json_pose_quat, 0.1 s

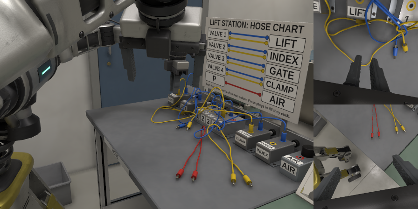R 358 -206 318, 10 51 -85, 96 -28 -5, 100. L 485 362 124, -7 3 -100, 23 -97 -5, 18. Base. Camera 287 -673 431, 12 94 -33, 99 -12 0
{"right": {"position": [0.358, -0.206, 0.318], "rotation": [0.182, -0.774, -0.572, -0.201], "gripper": 0.100}, "left": {"position": [0.485, 0.362, 0.124], "rotation": [0.021, -0.992, -0.119, 0.034], "gripper": 0.018}, "base": [0.000, 0.000, 0.000]}

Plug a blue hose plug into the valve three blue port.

{"right": {"rotation": [0.183, -0.774, -0.572, -0.201]}, "left": {"position": [0.486, 0.338, 0.089], "rotation": [-0.010, -0.987, -0.100, 0.124]}}
